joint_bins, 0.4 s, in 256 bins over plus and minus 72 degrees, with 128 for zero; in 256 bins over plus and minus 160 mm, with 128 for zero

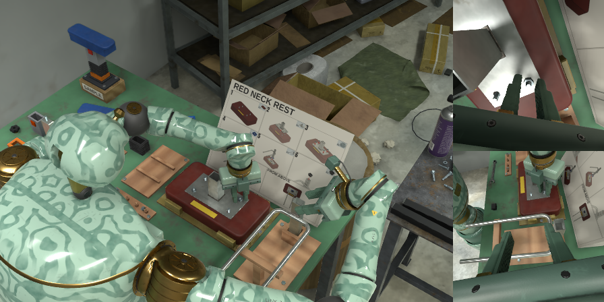R joints 67 63 -41 90 -97 115 -104, 470 -295 261, -7 74 -67, 100 9 -1, 47. L joints 94 -6 -105 61 -112 89 91, 514 -62 68, 1 0 -100, 78 -63 1, 21. Torso joints 323. Base. Camera -290 -664 1298, 54 44 -72, 61 -79 -2

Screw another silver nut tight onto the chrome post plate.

128 128 128 128 128 128 128 108 125 129 133 128 121 132 197 48 128 128 128 128
